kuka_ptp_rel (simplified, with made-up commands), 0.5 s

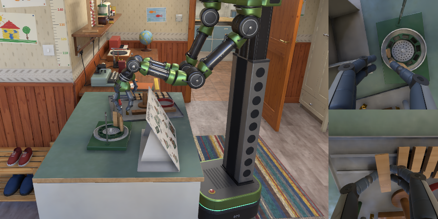R joints 18 16 91 13 -70 162, 614 -359 61, -4 2 -100, -100 -2 4, 20, tips 0 -17 144, 12 19 147, -12 20 146. L joints -9 38 73 -1 -76 151, 750 163 166, 2 33 -95, 85 -51 -16, 30, tips 0 24 145, 12 -23 147, -12 -22 146. Torso joints 640. Base. Camera 993 1627 790, -28 -87 -39, -95 30 2

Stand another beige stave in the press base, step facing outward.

R: PTP_REL {A1 -3.91, A2 4.70, A3 -1.71, A4 6.90, A5 -14.22, A6 -4.06}
R: GRIP(4.9)
L: PTP_REL {A1 -6.83, A2 -10.92, A3 18.90, A4 5.38, A5 -11.63, A6 -30.79}
L: GRIP(29.3)
